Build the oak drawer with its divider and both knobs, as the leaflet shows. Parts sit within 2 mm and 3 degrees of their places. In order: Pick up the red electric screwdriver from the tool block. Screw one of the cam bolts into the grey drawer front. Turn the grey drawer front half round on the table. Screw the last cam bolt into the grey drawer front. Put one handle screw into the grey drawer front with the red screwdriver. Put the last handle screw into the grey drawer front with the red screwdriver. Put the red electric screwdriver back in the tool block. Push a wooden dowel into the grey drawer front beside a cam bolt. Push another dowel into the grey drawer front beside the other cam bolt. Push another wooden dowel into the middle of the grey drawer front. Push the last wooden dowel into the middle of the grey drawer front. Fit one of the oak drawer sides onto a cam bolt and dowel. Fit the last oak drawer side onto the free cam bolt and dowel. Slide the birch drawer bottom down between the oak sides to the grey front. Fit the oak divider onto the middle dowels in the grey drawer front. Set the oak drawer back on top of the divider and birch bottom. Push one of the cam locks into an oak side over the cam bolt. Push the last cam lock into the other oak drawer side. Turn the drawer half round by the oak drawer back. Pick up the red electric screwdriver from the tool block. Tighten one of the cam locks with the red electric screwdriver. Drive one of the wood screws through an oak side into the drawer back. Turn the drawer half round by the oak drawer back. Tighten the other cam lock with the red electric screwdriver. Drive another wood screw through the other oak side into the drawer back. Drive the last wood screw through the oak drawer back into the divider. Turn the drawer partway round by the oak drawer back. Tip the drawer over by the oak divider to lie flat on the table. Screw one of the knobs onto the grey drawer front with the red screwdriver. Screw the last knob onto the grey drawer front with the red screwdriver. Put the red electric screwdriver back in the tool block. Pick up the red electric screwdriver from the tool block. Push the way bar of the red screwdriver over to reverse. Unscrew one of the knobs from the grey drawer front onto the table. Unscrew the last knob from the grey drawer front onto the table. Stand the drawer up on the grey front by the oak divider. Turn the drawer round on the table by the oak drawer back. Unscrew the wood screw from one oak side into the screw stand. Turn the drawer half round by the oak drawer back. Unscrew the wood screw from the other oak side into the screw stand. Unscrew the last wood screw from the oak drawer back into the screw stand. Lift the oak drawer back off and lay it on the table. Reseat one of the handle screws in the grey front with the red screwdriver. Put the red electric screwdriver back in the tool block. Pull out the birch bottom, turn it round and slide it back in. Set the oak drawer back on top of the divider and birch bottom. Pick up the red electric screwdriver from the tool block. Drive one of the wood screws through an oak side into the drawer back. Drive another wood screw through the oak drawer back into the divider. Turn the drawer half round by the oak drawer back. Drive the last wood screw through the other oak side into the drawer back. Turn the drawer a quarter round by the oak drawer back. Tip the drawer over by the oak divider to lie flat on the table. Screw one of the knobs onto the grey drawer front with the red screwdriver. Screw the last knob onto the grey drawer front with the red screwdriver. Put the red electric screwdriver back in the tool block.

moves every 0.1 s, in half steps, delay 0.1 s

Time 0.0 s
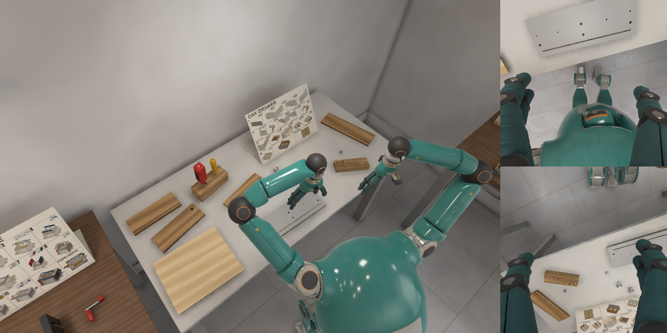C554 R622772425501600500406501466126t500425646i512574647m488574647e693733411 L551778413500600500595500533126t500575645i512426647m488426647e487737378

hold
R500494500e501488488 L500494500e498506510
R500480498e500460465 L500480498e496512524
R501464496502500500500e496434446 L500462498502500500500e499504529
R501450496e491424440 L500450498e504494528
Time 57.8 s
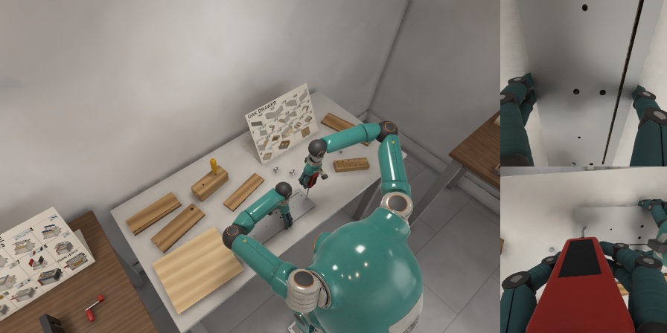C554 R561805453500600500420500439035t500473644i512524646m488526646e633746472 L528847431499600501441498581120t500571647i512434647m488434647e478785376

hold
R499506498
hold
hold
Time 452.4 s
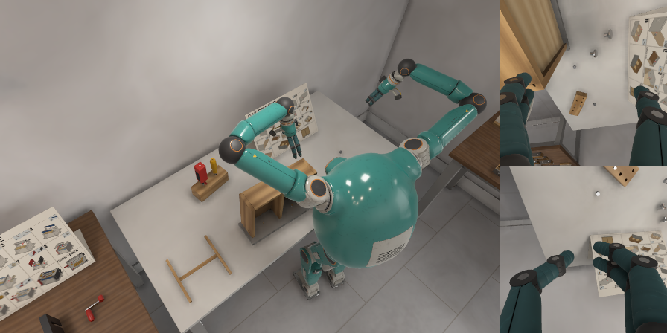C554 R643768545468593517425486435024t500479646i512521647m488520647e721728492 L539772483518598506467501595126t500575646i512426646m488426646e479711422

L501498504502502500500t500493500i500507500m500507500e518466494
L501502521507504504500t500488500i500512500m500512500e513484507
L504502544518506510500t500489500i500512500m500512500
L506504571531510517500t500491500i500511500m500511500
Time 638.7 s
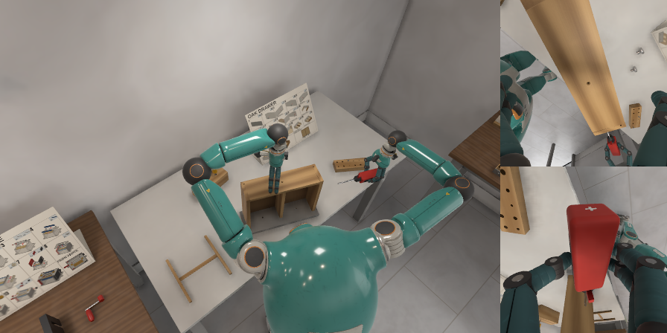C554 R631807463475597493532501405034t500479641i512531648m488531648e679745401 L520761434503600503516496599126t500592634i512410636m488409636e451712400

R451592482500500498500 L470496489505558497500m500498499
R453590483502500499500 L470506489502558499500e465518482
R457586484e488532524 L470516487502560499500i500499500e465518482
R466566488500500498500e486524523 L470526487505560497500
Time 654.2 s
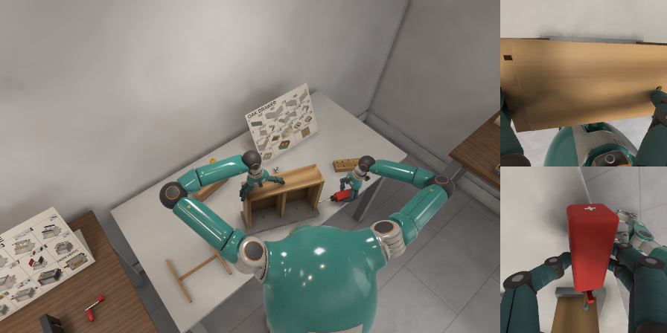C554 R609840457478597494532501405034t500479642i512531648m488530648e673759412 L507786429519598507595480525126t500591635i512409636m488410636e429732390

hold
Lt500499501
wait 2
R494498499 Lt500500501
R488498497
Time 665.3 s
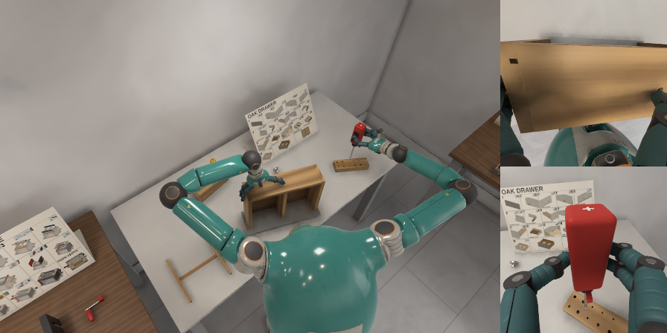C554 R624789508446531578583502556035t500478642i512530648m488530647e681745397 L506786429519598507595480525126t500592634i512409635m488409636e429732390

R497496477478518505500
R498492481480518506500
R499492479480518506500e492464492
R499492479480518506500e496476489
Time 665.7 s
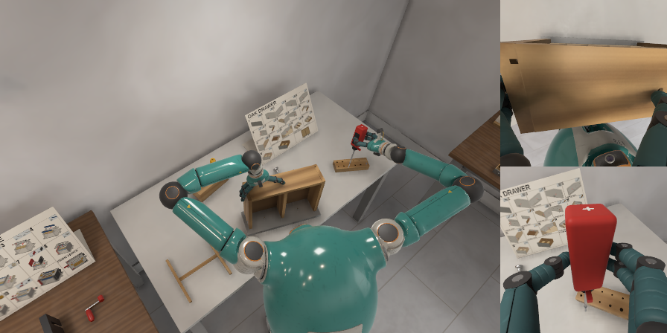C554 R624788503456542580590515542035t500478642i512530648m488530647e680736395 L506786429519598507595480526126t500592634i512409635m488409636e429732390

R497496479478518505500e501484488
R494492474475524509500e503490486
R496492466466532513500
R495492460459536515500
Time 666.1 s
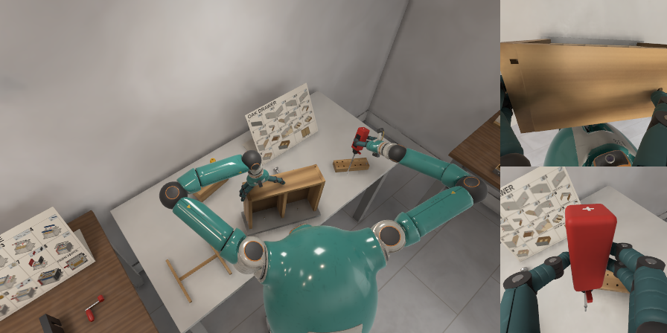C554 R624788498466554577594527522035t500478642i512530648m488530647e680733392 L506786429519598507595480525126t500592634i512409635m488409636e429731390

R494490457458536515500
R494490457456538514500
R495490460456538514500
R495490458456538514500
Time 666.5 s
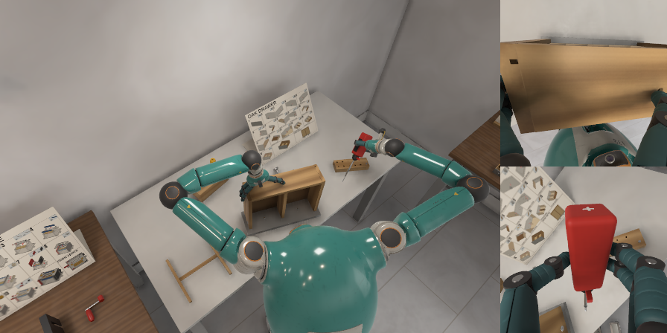C554 R623787489477571566592538490035t500478642i512530648m488530647e679730392 L506786429519598507595480526126t500592634i512409635m488409636e429732390

R497490460456540514500 Lt500499500
R497492460456540514500
R497492462458538513500
R498492463458538513500e482480516
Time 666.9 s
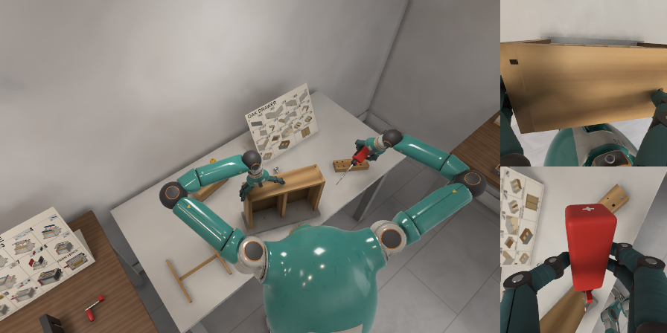C554 R622786479484588545579538452035t500478642i512530648m488530647e676727395 L506786429519598507595480525126t500592634i512409635m488409636e429732390

R498492463458538513500e482480516
R499494461458538515500e487486513
R499494461458538515500
R499496461458538515500 Lt500500501
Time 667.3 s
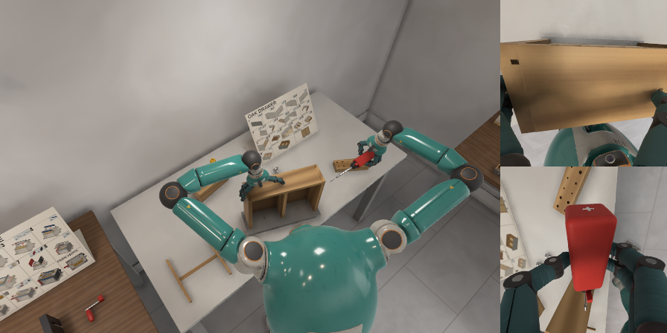C554 R621784469483597516555523420035t500478642i512530648m488530647e673723398 L506786429519598507595480525126t500592634i512409635m488409636e429731390

R499496461458536513500
R499496471469526509500
R500498482480518506500
R500498492491510504500
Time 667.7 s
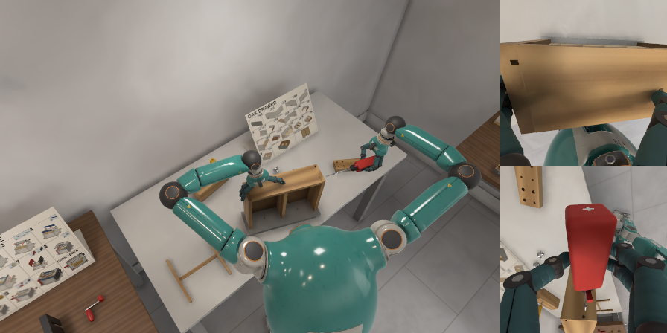C554 R621784461476597495533504406035t500478642i512530648m488530647e672723400 L506786429519598507595480526126t500592634i512409635m488409636e429731390

Lt500499500
R500498500t500540474
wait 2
R497496497
R491496496
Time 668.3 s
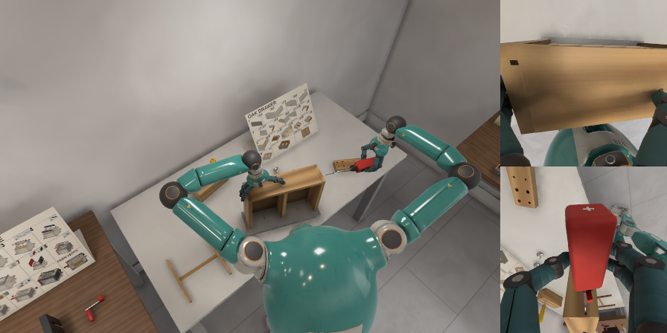C554 R621784461474596493531502405034t500478642i512530648m488530647e672723400 L506786429519598507595480526126t500592634i512409635m488409636e429731390

R487494495
R487494495
R491494496
Lt500499501
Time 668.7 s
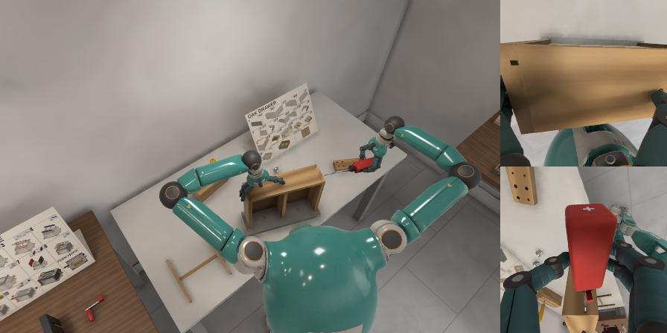C554 R619783460475596493531502405034t500478642i512530648m488530647e672723400 L506786429519598507595480525126t500592634i512409635m488409636e429731390

hold
hold
R498498501
R495496503
hold
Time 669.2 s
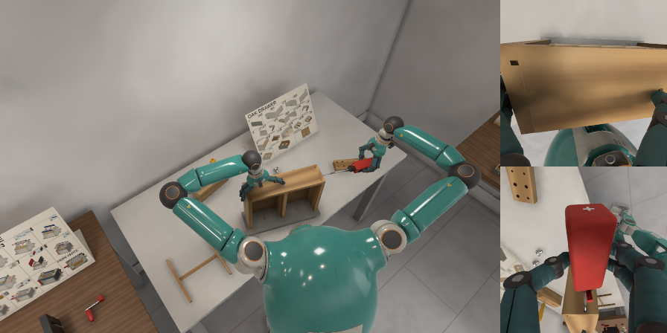C554 R618783460475596493531502405034t500478642i512530648m488530647e672722400 L506786429519598507595480525126t500592634i512409635m488409636e429731390

R498498500
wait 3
R496498499
R492498498
R490498498
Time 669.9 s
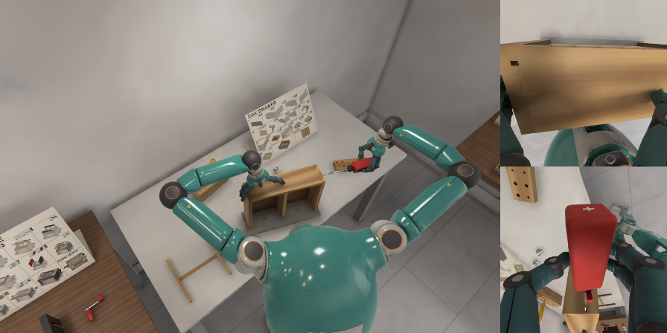C554 R617783460474596494531502405034t500478642i512530648m488530647e671722400 L506786429519598507595480525126t500592634i512409635m488409636e429731390

R490498498
R488498497
R488498497
R489498495
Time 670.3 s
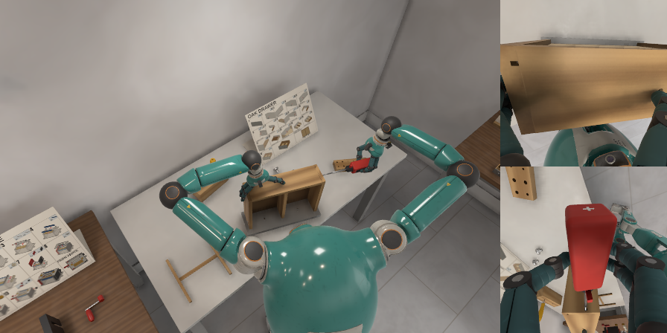C554 R615783459475596493531502405034t500478642i512530648m488530647e671722401 L506786429519598507595480525126t500592634i512409635m488409636e429731390

R489498495
R488496497
R488496497
R502498500 Lt500499501
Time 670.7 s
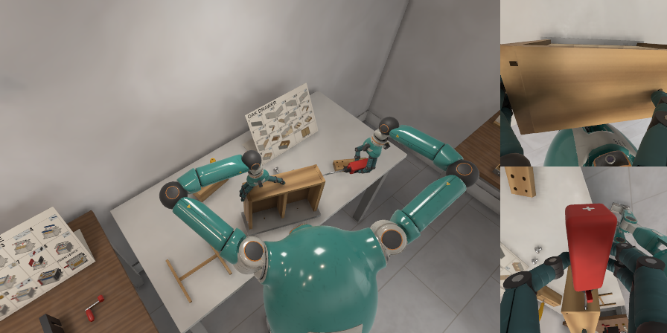C554 R613783458475597494531502405034t500478642i512530648m488530647e670722402 L507786429519598507595480525126t500592634i512409635m488409636e429731390

hold
hold
hold
Rt500540473i500462485m500462485
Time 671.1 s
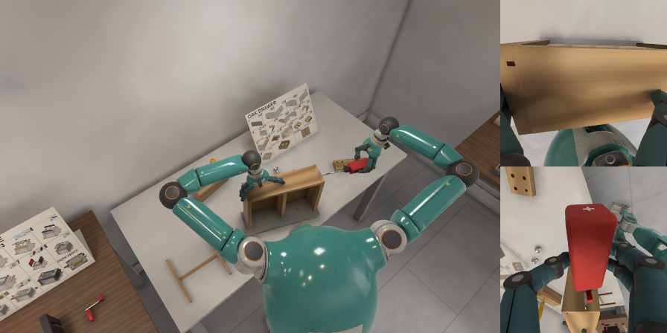C554 R613783459475596494531502405034t500478642i512530648m488530647e670722401 L506786429519598507595480526126t500592635i512409635m488409636e429731390

Lt500498500
R498498500
R492498498
R486498497
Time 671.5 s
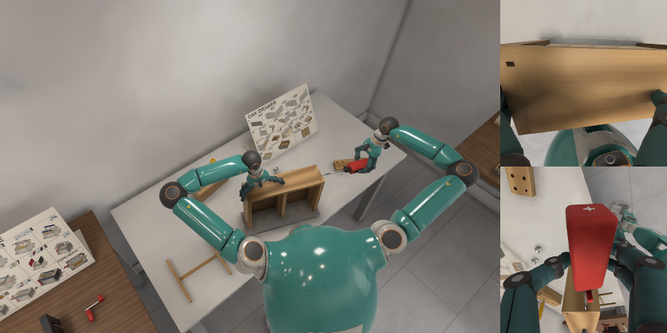C554 R613783459475596494531502405034t500478642i512530648m488530648e670722401 L506786429519598507595480526126t500591634i512409635m488409636e429731390

R487498495
R485496494 Lt500500501
R483496494
R482496496
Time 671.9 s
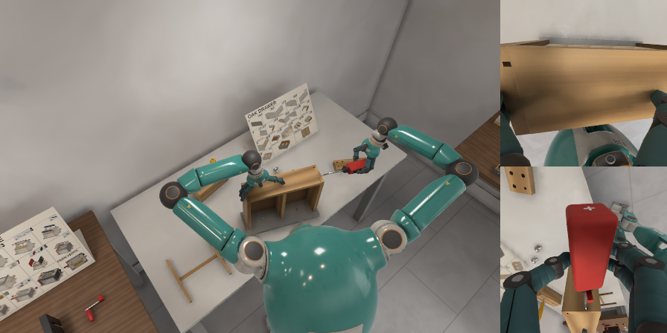C554 R611783458475597494530502405034t500479642i512530648m488530648e670721402 L506786429519598507595480526126t500591634i512408634m488408634e429731390

R482496496
R483496494 Li500504502m500504502
R483498494 Li500504503m500504503
R482496496 Li500505503m500505503
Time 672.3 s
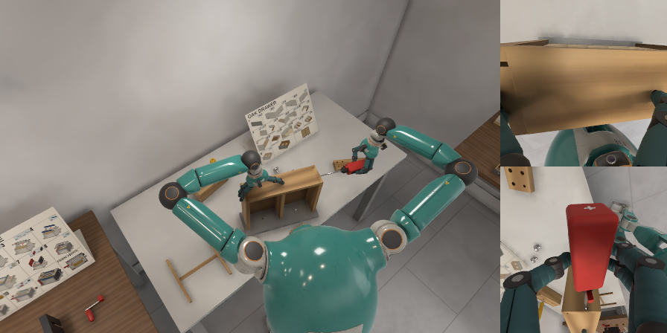C554 R610783458475597494531502405034t500479642i512531648m488530648e669721402 L506786429518598507595480526126t500592635i512407634m488407634e429731389

R481496495i500460484m500460484 Li500505503m500505503
R479496495t500536480i500459482m500459482 Li500506504m500506504
Li500506504m500506504
R479496493 Li500507504m500507504
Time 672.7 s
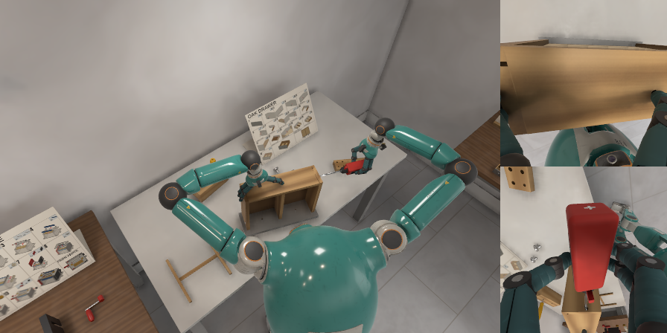C554 R609783457476597494531502405034t500479642i512531648m488530648e669721403 L505786429518598507595481526126t500592635i512406633m488406633e428731389

R479496493 Li500508505m500508505
Li500509505m500509505
R479496495 Lm500509506
R477496495 Lt500501500i500509506
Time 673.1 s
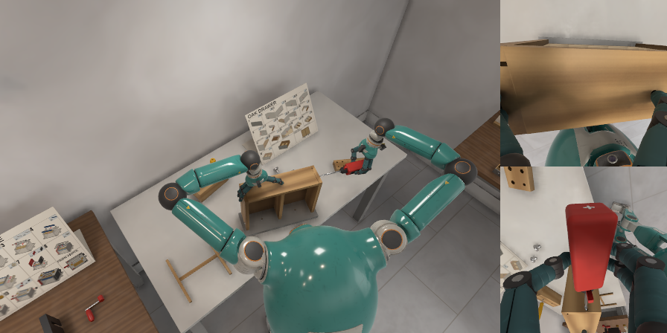C554 R609783457476597494531502405034t500479642i512530648m488530648e669721403 L505786428518598506595481526126t500592635i512407634m488407634e428731389

R477496495497500503500 Lt500501500i500509506m500510506
Lt500499500i500510506
Lt500499500m500512507
R477494493 Li500512507m500512507
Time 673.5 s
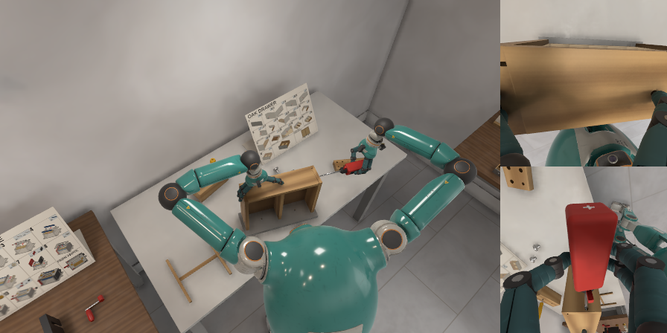C554 R609783457475597493531501405034t500479642i512530648m488530648e669721403 L505786428518598506595481526126t500593634i512406633m488406633e428731389

Li500512507m500512507
Li500512507m500513507
Lt500499501i500513508m500513508
Lm500513508
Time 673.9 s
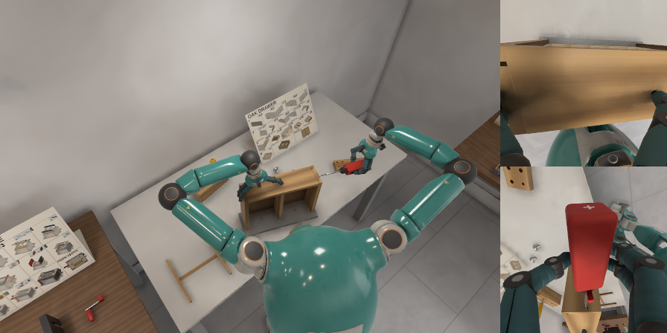C554 R608783457476597493531501405034t500479642i512530648m488530648e669721403 L505786428518598506595481526126t500593634i512407634m488407634e428731389

Li500513508m500513508
Li500514508m500514508
R475496494 Lm500515509
Li500515509
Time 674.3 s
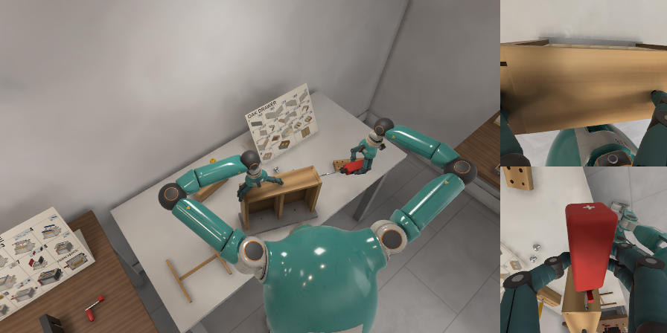C554 R608783457476597493531501405034t500479642i512530648m488530648e669721403 L505786428518598506595481526126t500592634i512407634m488407634e428731389

R477496493 Li500515509m500516509
Li500516509
Lt500498500
R477494495 Lm500517510
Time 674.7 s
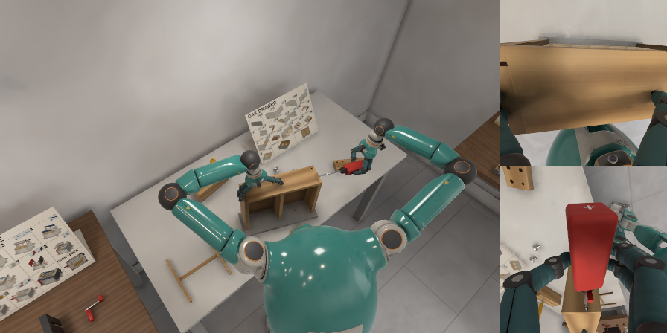C554 R608783457476597493531501405034t500479642i512530648m488530648e669721403 L505786428518598506595481526126t500592634i512407634m488407634e428731389

Li500517510
Lt500499501m500517510
Lm500518510
Li500517510
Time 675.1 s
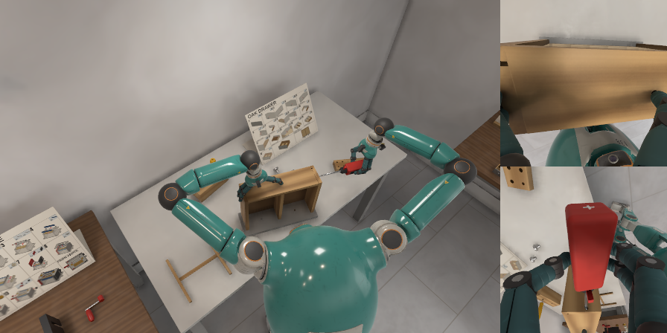C554 R608783457476597493531501405034t500478642i512530648m488530648e669721403 L505786428518598506595481526126t500591634i512408634m488408634e428731389

Lt500500501i500518510m500518510
Lm500518510
hold
Lm500518510
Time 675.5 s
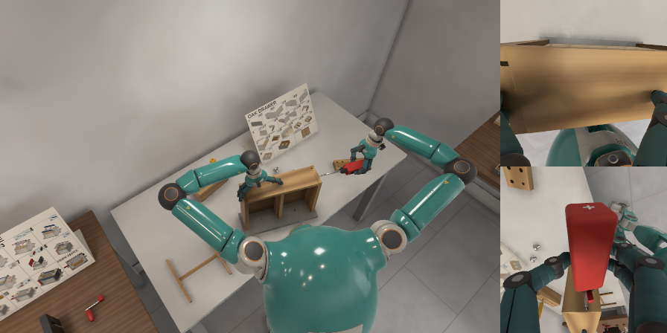C554 R608783457476597493531501405034t500478642i512530648m488530648e669721403 L504786428518598506595481526126t500592635i512408635m488408635e428731389

Li500519510
Lm500519510
hold
hold
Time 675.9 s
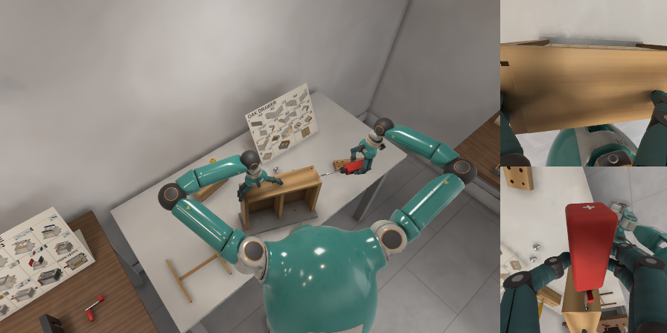C554 R608783457476597493531501405034t500478642i512530648m488530648e669721403 L504786428518598506595481526126t500592635i512409635m488409635e428731389

Lt500499500
hold
hold
hold
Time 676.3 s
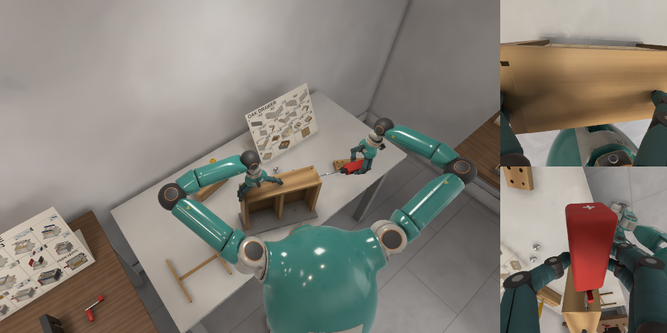C554 R608783457476597493531501405034t500478642i512530648m488530648e669721403 L504786428518598506595481526126t500592634i512409635m488409635e428731389

Lm500518510
hold
hold
hold
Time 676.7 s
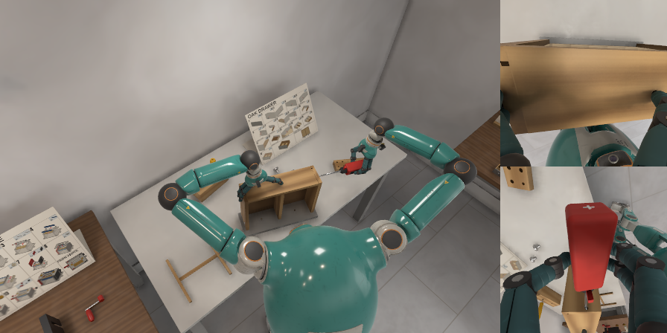C554 R608783457476597493531501405034t500478642i512530648m488530648e669721403 L504786428518598506595481526126t500592634i512409635m488409635e428731389

hold
Lm500519511
Li500519510
hold
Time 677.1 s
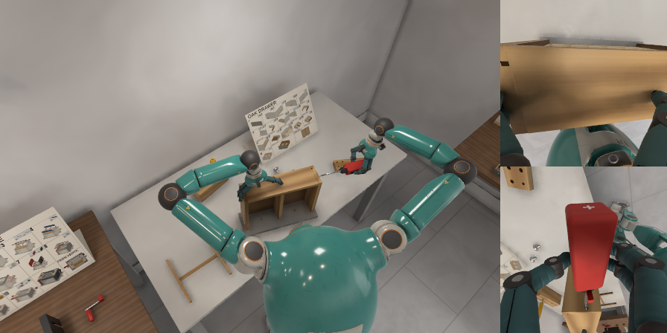C554 R608783457476597493531501405034t500478642i512530648m488530648e669721403 L504786428517598506595481526126t500592634i512409635m488408635e428731389

hold
Lt500499501i500518510
Lm500520510
Lm500521510
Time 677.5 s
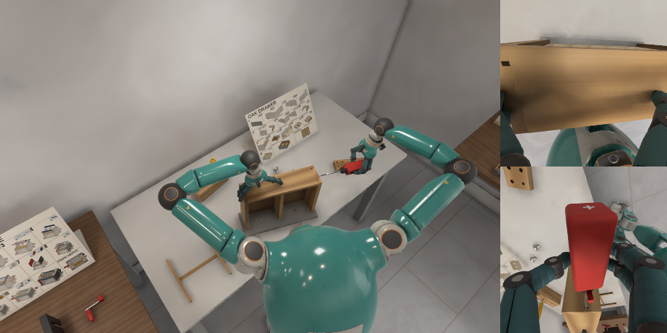C554 R608783457476597493531501405034t500478642i512530648m488530648e669721403 L504786428517598506595482526126t500592634i512409635m488408635e428731389

hold
hold
hold
hold
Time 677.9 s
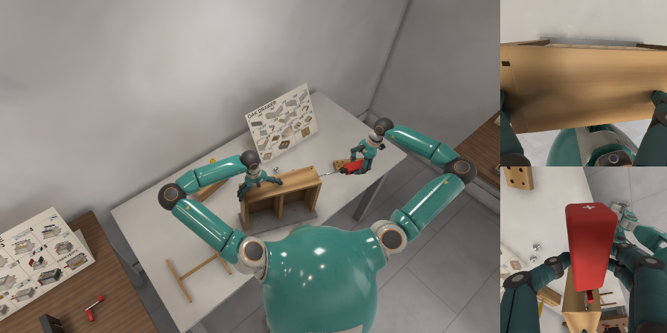C554 R608783457476597493531501405034t500478642i512530648m488530648e669721403 L504786428517598506595482526126t500592634i512409636m488410636e428731388

Lm500518510
hold
hold
hold
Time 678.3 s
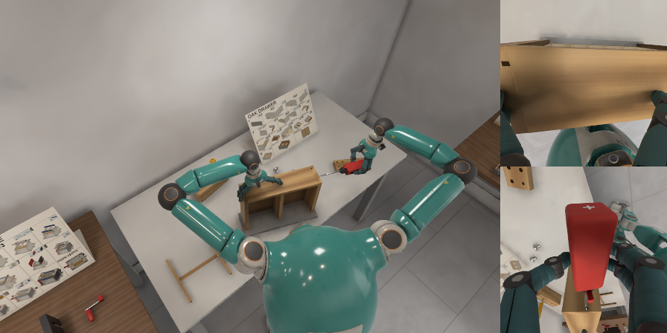C554 R608783457476597493531501405034t500478642i512530648m488530648e669721403 L504786428517598506595482526126t500592634i512409635m488409635e428731388

Lm500519510
hold
hold
hold
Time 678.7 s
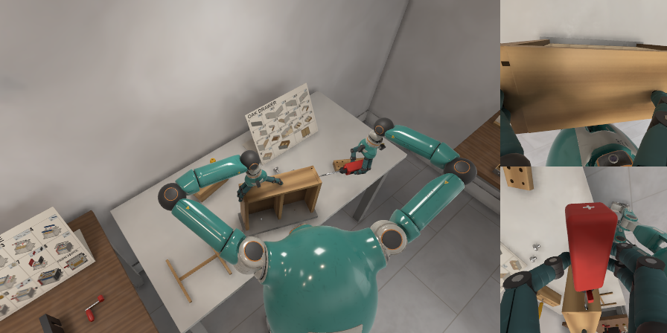C554 R608783457476597493531501405034t500478642i512530648m488530648e669721403 L504786428517598506595482526126t500592634i512409635m488409635e428731388

Li500518509
hold
hold
R477496495
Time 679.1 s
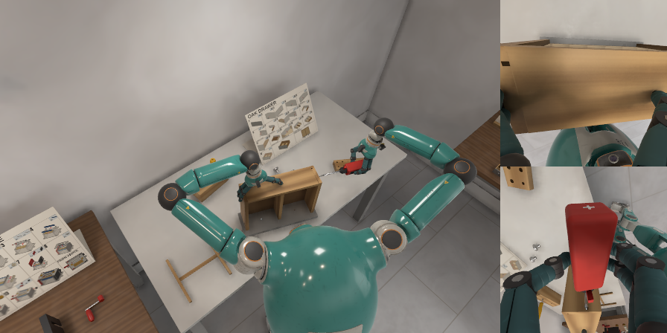C554 R608783457476597493531501405034t500478642i512530648m488530648e669721403 L504786428517598506595482526126t500592634i512409635m488409635e428731388

hold
hold
hold
hold
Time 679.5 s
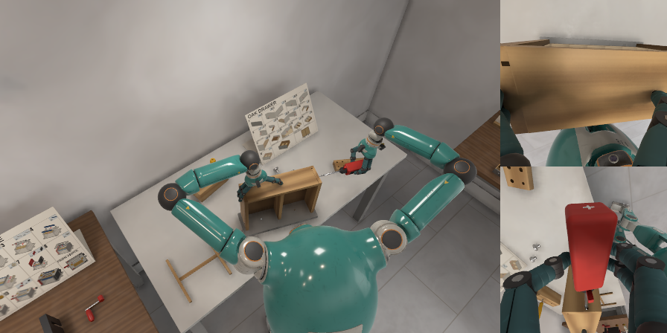C554 R608783457476597493531501405034t500478642i512530648m488530648e668721403 L504786428517598506595482526126t500592634i512410635m488409635e428731388

Li500517509
hold
hold
R479496493
